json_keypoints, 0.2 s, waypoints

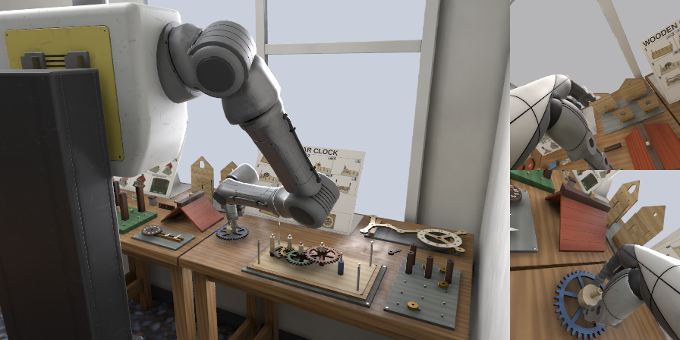R 571 -34 33, 0 0 -100, 82 58 0, 16, tips 15 27 134, 17 73 135, 7 47 73, -10 44 65. L 649 203 370, 0 0 -100, -100 0 0, 104, tips 9 10 133, 25 -112 135, 6 -113 135, -11 -113 131. Base. Camera -565 -525 607, 90 32 -29, 33 -94 -2
{"right": {"points": [570.7, -34.1, 152.8, 555.9, -44.3, 32.8, 585.7, -23.4, 32.8], "thumb": [14.8, 27.3, 133.9], "index": [17.2, 73.1, 135.3], "middle": [7.1, 46.8, 73.4], "ring": [-10.4, 43.6, 65.1]}, "left": {"points": [649.2, 202.9, 489.5, 587.1, 202.9, 369.7, 710.8, 203.0, 369.4], "thumb": [8.8, 9.9, 133.1], "index": [24.9, -112.5, 134.8], "middle": [6.5, -112.5, 135.3], "ring": [-11.4, -113.2, 131.3]}, "base": [0.0, 0.0, 0.000]}

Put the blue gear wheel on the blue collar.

{"right": {"points": [570.8, -33.9, 169.2, 562.0, -39.8, 49.2, 579.5, -27.5, 49.2], "thumb": [16.3, 48.5, 128.7], "index": [19.6, 52.4, 129.2], "middle": [7.1, 46.8, 70.4], "ring": [-10.4, 44.1, 62.9]}, "left": {"points": [649.1, 203.0, 489.6, 587.1, 202.9, 369.7, 710.8, 203.0, 369.5]}, "base": [-0.1, 0.2, 0.000]}
